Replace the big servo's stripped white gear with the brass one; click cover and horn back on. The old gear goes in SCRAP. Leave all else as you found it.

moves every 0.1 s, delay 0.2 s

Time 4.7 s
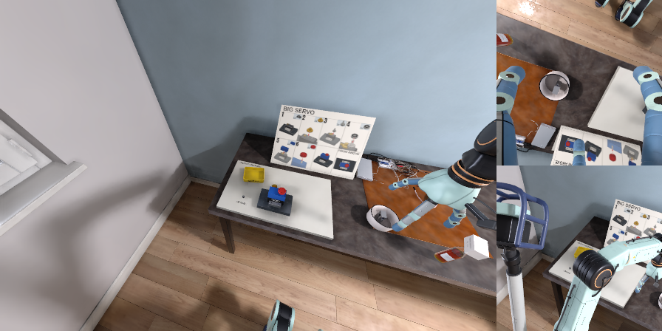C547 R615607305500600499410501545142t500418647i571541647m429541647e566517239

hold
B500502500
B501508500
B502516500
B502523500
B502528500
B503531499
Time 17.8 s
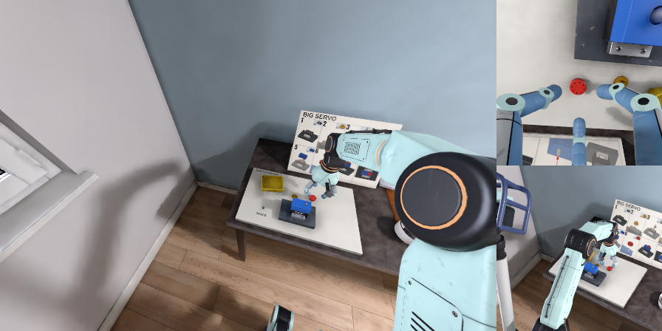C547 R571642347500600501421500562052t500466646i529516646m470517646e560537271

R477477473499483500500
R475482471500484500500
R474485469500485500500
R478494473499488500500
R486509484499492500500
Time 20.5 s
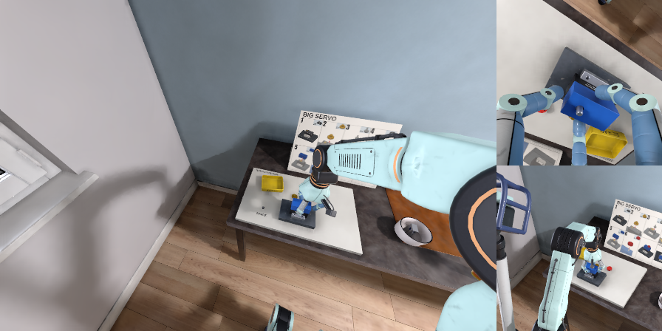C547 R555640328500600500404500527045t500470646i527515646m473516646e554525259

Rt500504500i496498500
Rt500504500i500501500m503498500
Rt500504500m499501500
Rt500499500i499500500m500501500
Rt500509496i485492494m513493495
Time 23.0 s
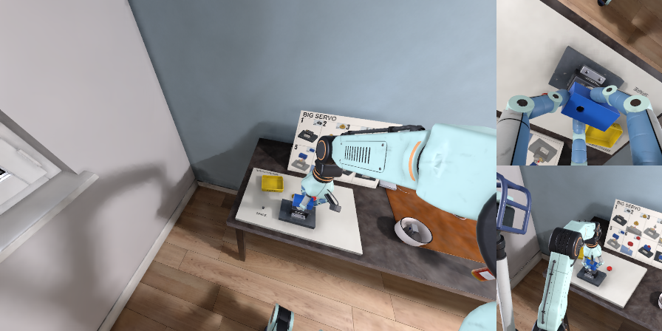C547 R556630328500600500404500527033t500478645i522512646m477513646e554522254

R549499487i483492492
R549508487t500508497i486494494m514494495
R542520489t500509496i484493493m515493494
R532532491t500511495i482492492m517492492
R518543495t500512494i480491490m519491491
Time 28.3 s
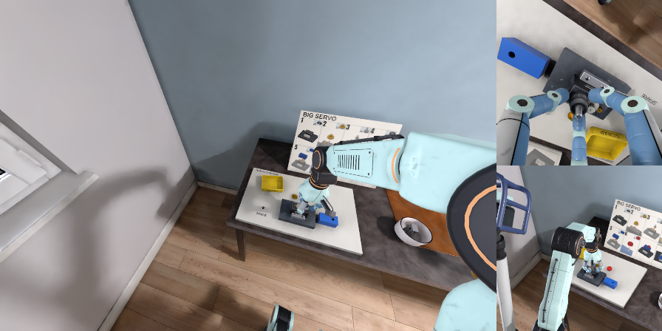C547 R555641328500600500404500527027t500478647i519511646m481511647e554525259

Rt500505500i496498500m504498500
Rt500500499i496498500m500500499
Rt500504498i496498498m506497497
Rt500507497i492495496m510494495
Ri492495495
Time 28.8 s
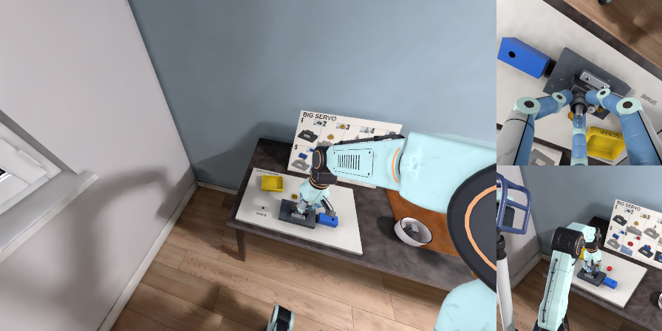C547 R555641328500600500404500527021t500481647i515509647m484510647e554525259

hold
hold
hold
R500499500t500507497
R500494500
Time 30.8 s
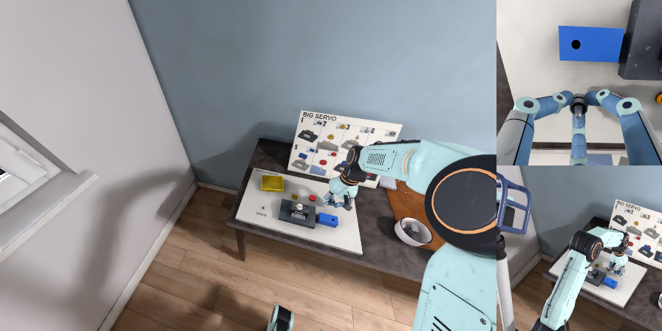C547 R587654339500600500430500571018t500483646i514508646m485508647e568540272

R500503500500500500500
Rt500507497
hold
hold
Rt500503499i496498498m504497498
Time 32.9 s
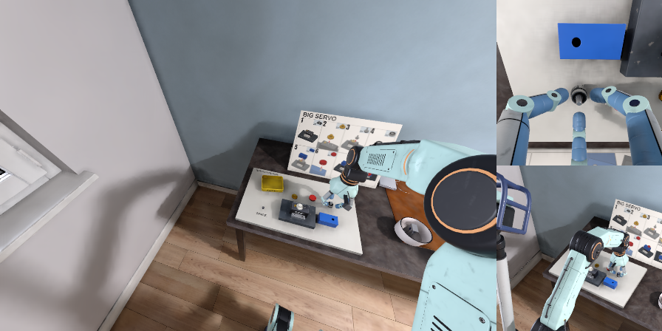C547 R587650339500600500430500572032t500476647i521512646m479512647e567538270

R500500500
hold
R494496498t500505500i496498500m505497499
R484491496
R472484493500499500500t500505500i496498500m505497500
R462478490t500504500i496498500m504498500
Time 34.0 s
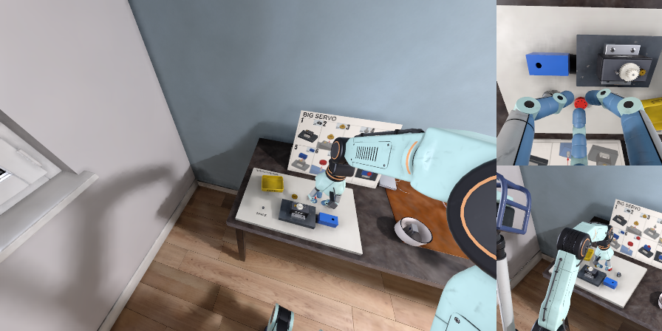C547 R564636333501600501429500571013t500485646i513508645m488507645e556525259

R477506494
R490514498
hold
R499502499500499500500
hold
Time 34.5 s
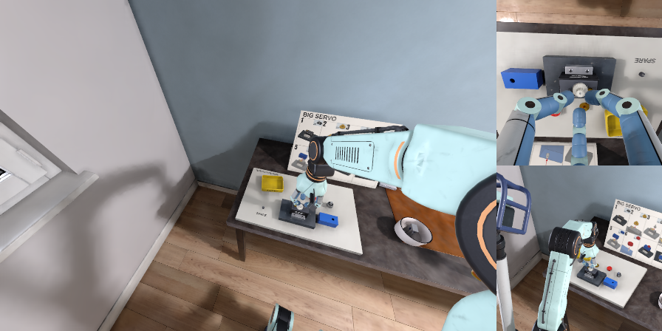C547 R550635329500600500428500570017t500483647i515508647m486508646e552524257

hold
R501506500
R501512499
R500512500
R500510500
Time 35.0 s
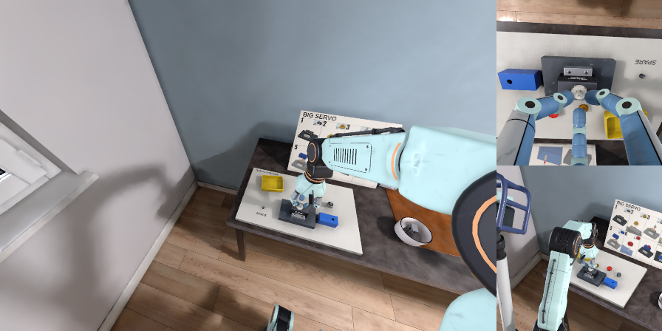C547 R550637329500600500428500569017t500483647i515508647m486508646e552525258

R500507500
R500505500
hold
R500501500
hold
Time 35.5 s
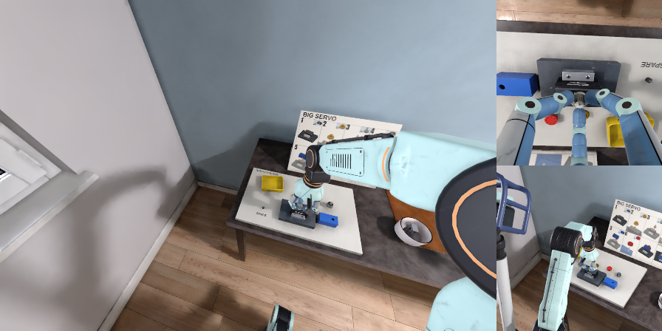C547 R550642329500600500428500569017t500483647i515508647m486508646e552526260

hold
Rt500505500i495497500m504498500
hold
Rt500506500i495497500m504497500
Rt500506500i494497500m505497500
Rt500506499i494497499m501499499
Rt500504498i494497497m506496497
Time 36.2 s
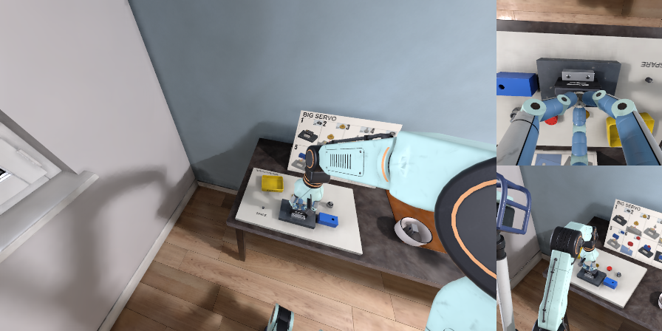C547 R550641329500600500428500569009t500489647i511506648m488507648e552526260

Rt500512492i484491489m516490489
Rt500519488i476486481m525485482
Rt500521486i473484478m528484479
Rt500521487
hold
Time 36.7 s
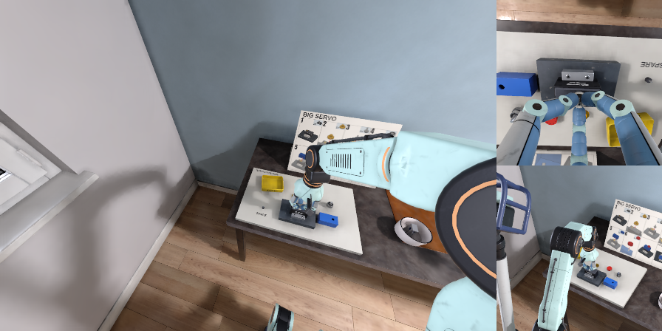C547 R550641329500600500428500569008t500490646i510506647m487507647e552526260

hold
R500496500
R500489500
R500481500
R498478503
R491484517
R482494531
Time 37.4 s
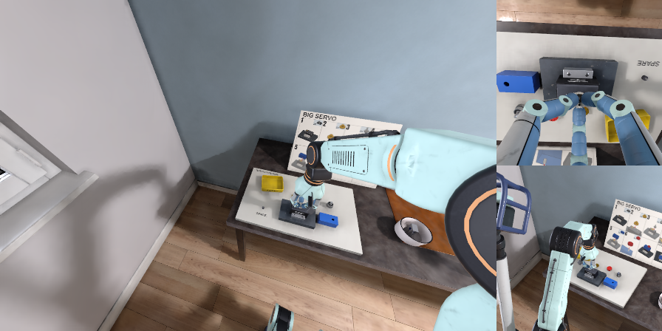C547 R550635329500600500428500569008t500490646i510506647m487507648e552524257

R477505539
R477511541
R477514542
R477515541
R477519539
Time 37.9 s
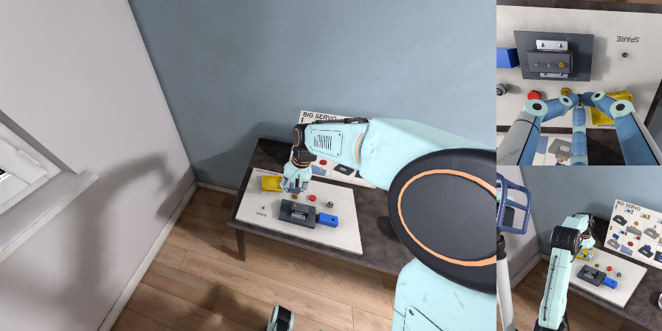C547 R540635347501600499428501569008t500490646i510506647m487507648e547536272

R480522535
R487524523
R495523510
R499514503
hold
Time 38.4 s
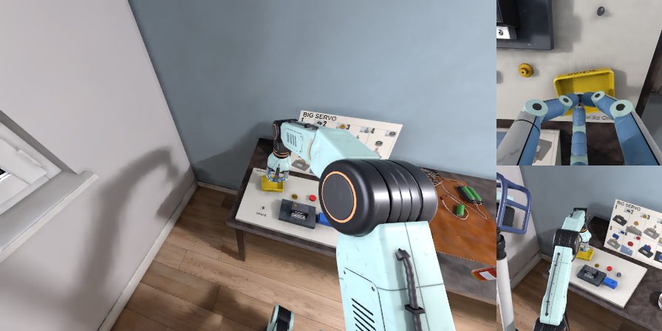C547 R531647364501600499428501569008t500490646i510506647m487507648e541553284

hold
R500500500
R500502500
R500507500
R500513499
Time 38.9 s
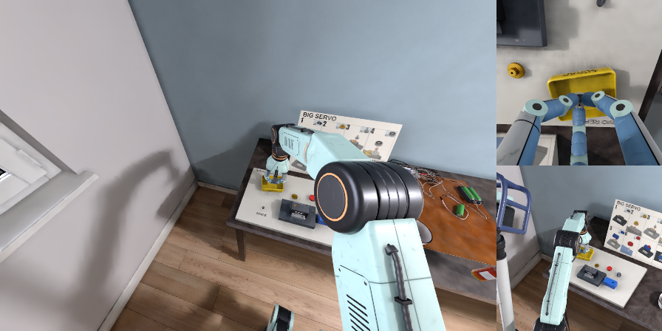C547 R530649365500600500428500569008t500490646i510506647m487507648e541553285

R500515499
R500512500
R500509500
R500506500
R500503500
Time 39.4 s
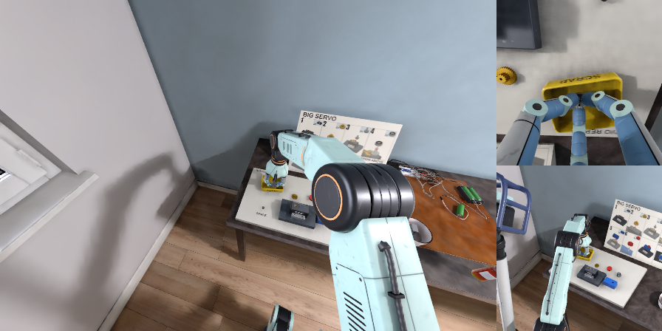C547 R530655364500600500428500569008t500490646i510506647m487507648e541556286

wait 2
Rt500519488i476485481m526485481
Rt500509494i486492490m516491490
Rt500497499i500499497m503499497
Rt500493500i505502499m498501499
Rt500492501i505503500m498502499
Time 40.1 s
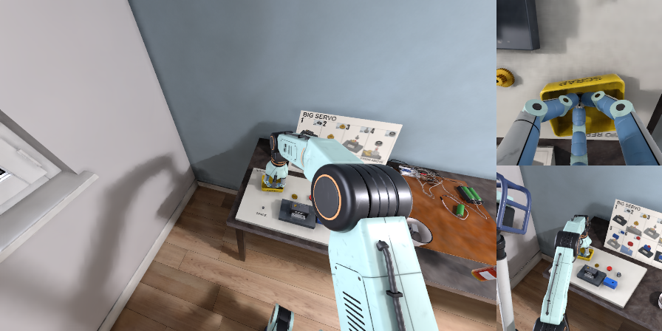C547 R530656364500600500428500569008t500490646i510506647m487507647e541556286

Ri505503501m497502500
Rt500498500i502501500m499501500
Rt500501500
R501492500i499500500
R502479499
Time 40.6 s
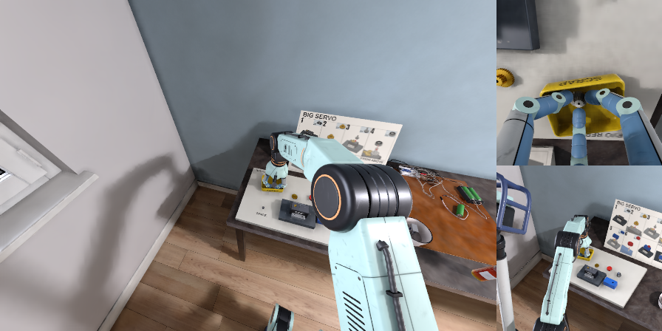C547 R530656364500600500428500569019t500482646i515508646m485508646e541556286

R512473492
R528476483
R541484475
R546493472
R538505477
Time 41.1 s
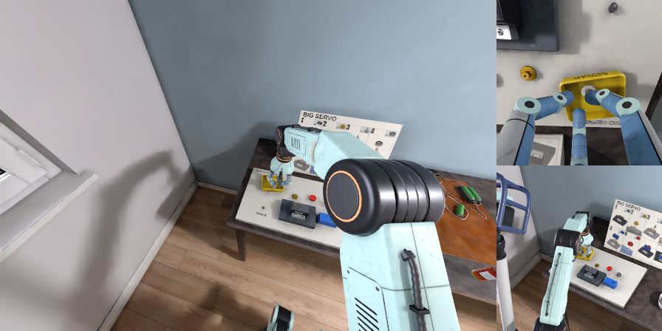C547 R539646359500600501428500569017t500483647i515508647m485508646e547545279

R522517486
R510519494
R503510498
hold
hold
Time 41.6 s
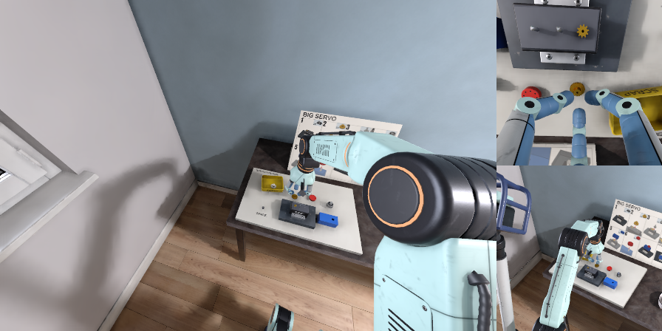C547 R552651351500600500428500569017t500483647i515508647m485508646e552542277

R500500500
R500504500
R501510500
R501514500
R500513500
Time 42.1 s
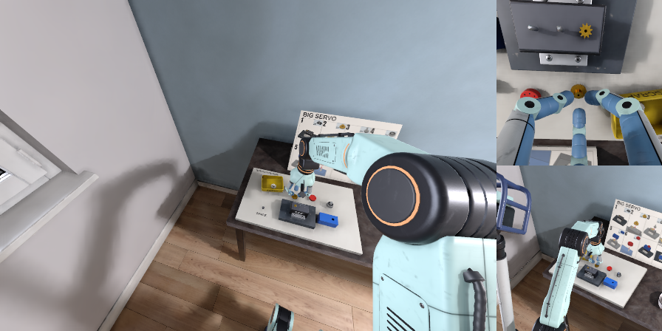C547 R553653351500600500428500569017t500483647i515508647m485508646e552543278

R500510500
R500507500
R500504500
hold
hold
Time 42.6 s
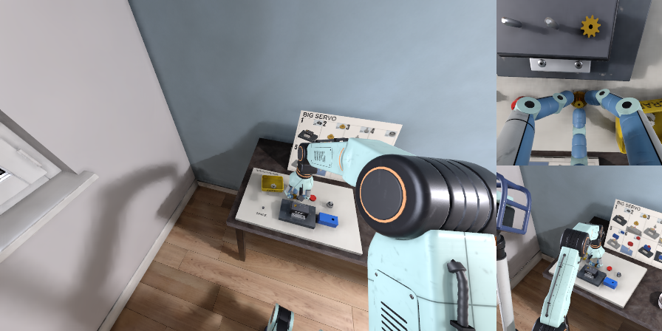C547 R553658351500600500428500569017t500483647i515508647m485508646e553545279

hold
Rt500505500i496498500m504498500
hold
Rt500505500i496497500
Rt500499500i495497500m504497500
Rm502499500
Ri495497500m500500499
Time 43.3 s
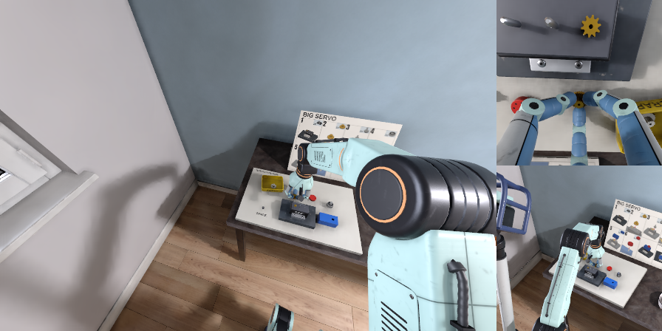C547 R553657351500600500428500569010t500488647i511507647m488507647e553545279

Rt500504498i495497497m505498497
Rt500510495i489494492m513493493
Rt500515493i482490488m519490489
Rt500515492i481490486m521488487
Ri480490487
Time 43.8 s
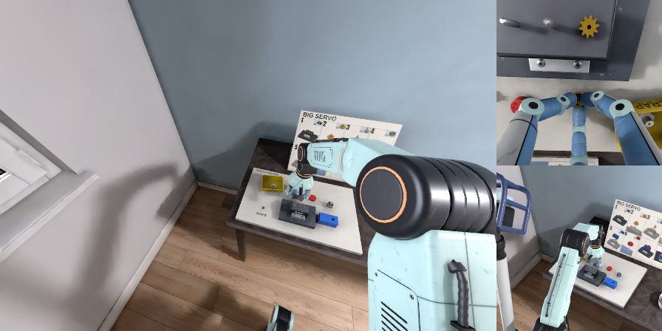C547 R553657351500600500428500569008t500488646i510505647m488507647e553545279

hold
hold
R500488496
R499474491
R497463480
R495459469
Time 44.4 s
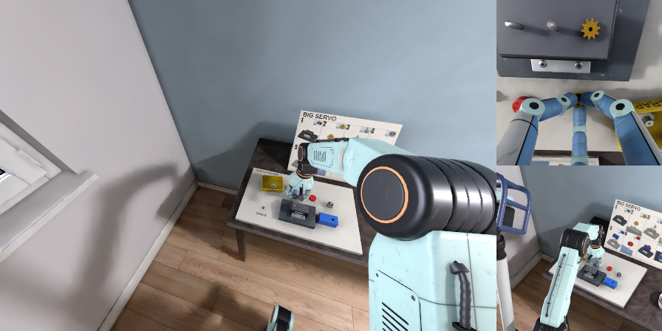C547 R553654349500600500428500569008t500489646i510505647m489507647e552541276

R495458463
R495464462
R496484471
R497503482
R499509492
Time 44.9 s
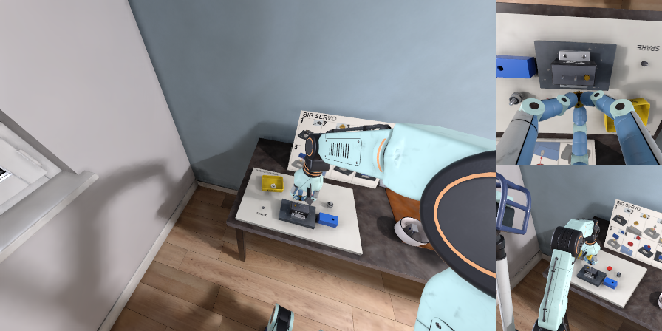C547 R550634333500600501428500569008t500489646i510505647m489508647e552525258

hold
hold
hold
hold
R501502500
R501503500
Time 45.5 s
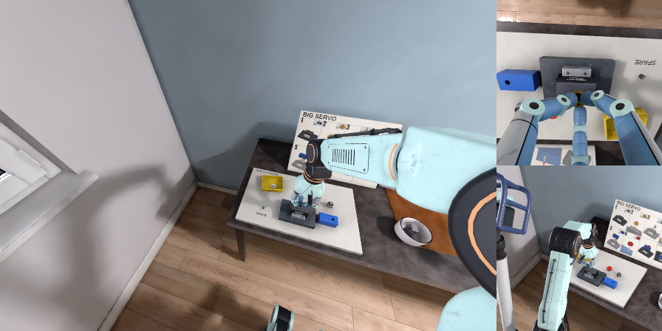C547 R550636329500600500428500569008t500489646i510504647m489508647e552524258

R500504500
R500505500
R500505500
R500506500
R500505500
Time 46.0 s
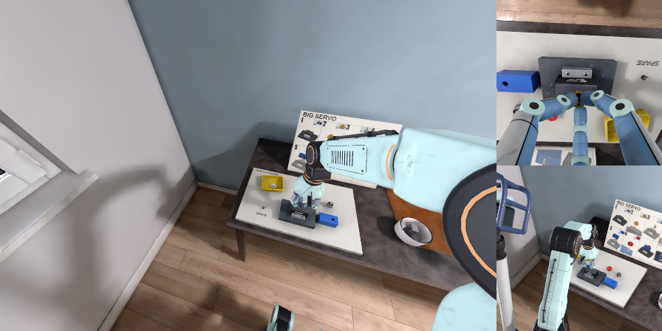C547 R550639329500600500428500569008t500489646i510504647m489508647e552525259

R500505500
R500505500
R500505500
hold
hold
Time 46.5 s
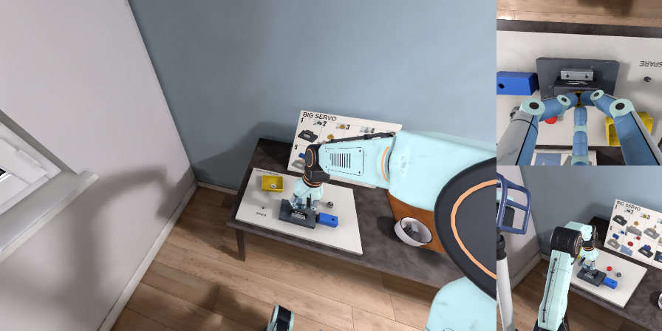C547 R550641330500600500428500569008t500489646i510504647m489508647e552526260

hold
R500500500
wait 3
Rt500513494i481491488m518488488
R500501500t500505497i490497493m509493493
Rt500493500i504504498m496500498
Rt500487501i510508500m490504500
Rt500486502i512509501m489505501
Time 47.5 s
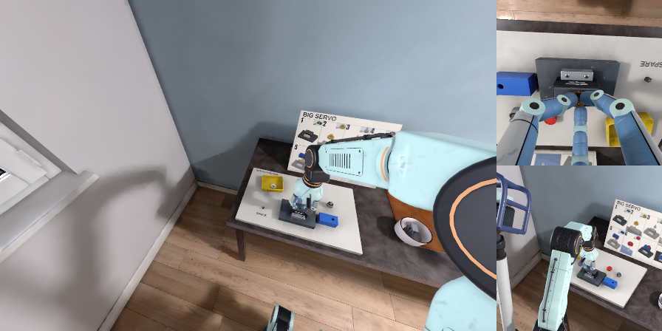C547 R550641330500600500428500569009t500488645i511505646m489508646e552526260

Rt500492501i509506501m492504501
Rt500498500i504502500
Ri501500500
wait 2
R500496500
R500486500i499500500
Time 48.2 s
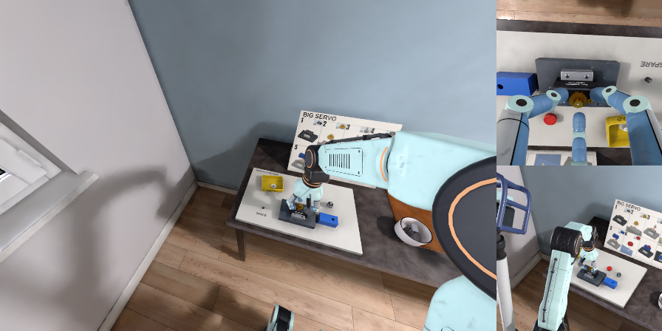C547 R550641330500600500428500569033t500475647i522512646m479512646e552526260

R507480501500498500500
R522482505500496500500
R535491509500494500500
R542502511500492500500
R545509511500492500500
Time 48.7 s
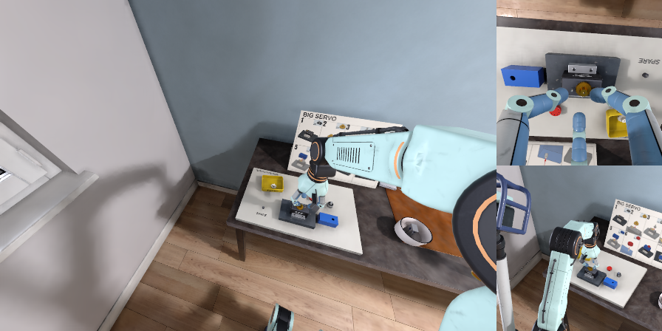C547 R556634331500600500425500566033t500475647i521512646m479512646e555525258

R546512511500492500500
R544514511500492499500
R541518510500493499500
R533521508501494499500
R520523504501496499500
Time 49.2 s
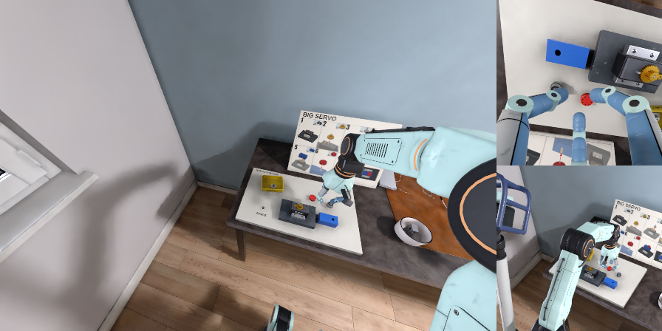C547 R580640337500600499416500554033t500475647i521512646m479512646e564533266

R508520501
hold
R500503500500500500500
hold
hold
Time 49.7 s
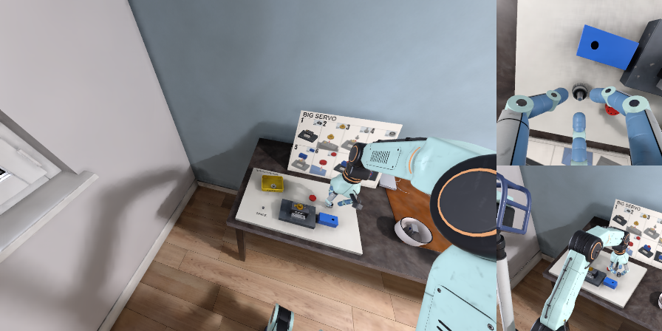C547 R588648338500600500413500550033t500475647i521512646m479512646e567537269

R499508500
R498517500
R499518500
R500515500
R500511500
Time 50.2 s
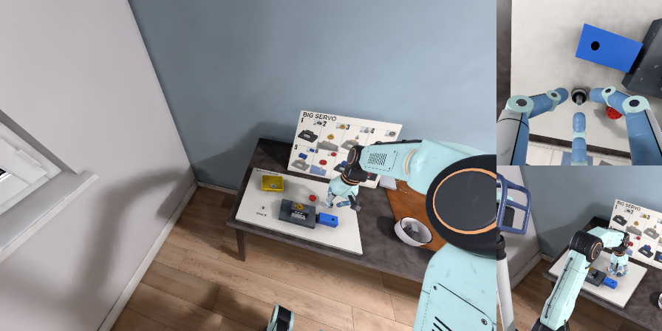C547 R587653338500600500413500550033t500475647i521512646m479512646e568540271

R500507500
R500503500
R500501500
hold
hold
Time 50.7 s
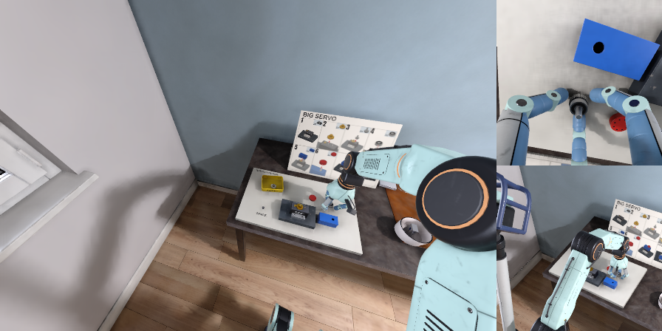C547 R587657338500600500413500550033t500475647i521512646m479512646e568541273

Rt500505500i496498500m504498500
hold
Rt500505500i496498500m504498500
Rt500505500i496497500m504498500
Rt500505500i496497500m504498500
Rt500501500i496497500m504497500
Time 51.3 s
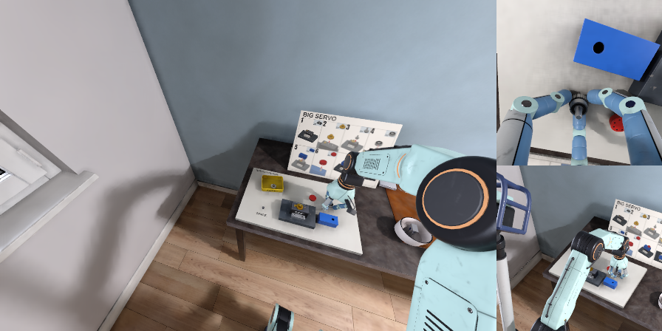C547 R587657338500600500413500550022t500481647i516510646m483510647e568541273

Rt500502500i499500500m501499500
Rt500505497i495497497m505496497
Rt500510496i491495495m510494495
Rt500512494i488493493m513492492
Rt500511495
